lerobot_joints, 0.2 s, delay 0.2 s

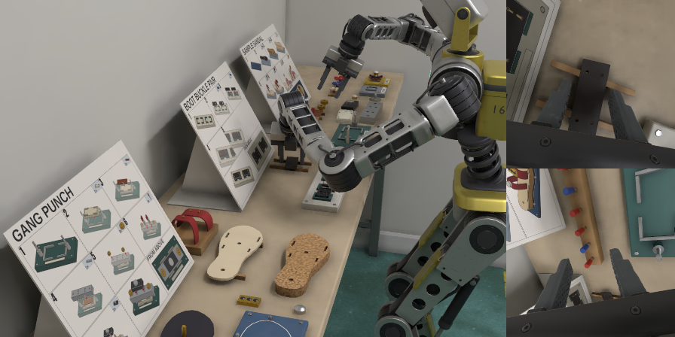R joints 93 63 -79 130 79 -90 -24, 407 -223 163, 39 0 -92, -92 -1 -39, 47. L joints 54 24 -57 95 -112 83 -24, 464 14 24, 7 -43 -90, -99 -15 0, 47. Torso joints 390. Base. Camera 77 1832 766, 24 -89 -38, -96 -27 1
{"right_j1.pos": 93.2, "right_j2.pos": 63.0, "right_j3.pos": -79.5, "right_j4.pos": 130.3, "right_j5.pos": 78.6, "right_j6.pos": -90.3, "right_j7.pos": -24.0, "right_grip.pos": 43, "left_j1.pos": 54.2, "left_j2.pos": 23.7, "left_j3.pos": -56.9, "left_j4.pos": 94.9, "left_j5.pos": -112.0, "left_j6.pos": 83.5, "left_j7.pos": -24.0, "left_grip.pos": 42, "t1.pos": 389.7, "forward.pos": 0.0, "left.pos": 0.0, "turn_left.pos": 0.0}

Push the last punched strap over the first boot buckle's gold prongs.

{"right_j1.pos": 93.2, "right_j2.pos": 63.0, "right_j3.pos": -79.4, "right_j4.pos": 130.3, "right_j5.pos": 78.6, "right_j6.pos": -90.3, "right_j7.pos": -24.0, "right_grip.pos": 43, "left_j1.pos": 54.2, "left_j2.pos": 23.7, "left_j3.pos": -56.9, "left_j4.pos": 94.9, "left_j5.pos": -112.0, "left_j6.pos": 83.5, "left_j7.pos": -24.0, "left_grip.pos": 0, "t1.pos": 389.7, "forward.pos": -0.2, "left.pos": 0.0, "turn_left.pos": 0.0}
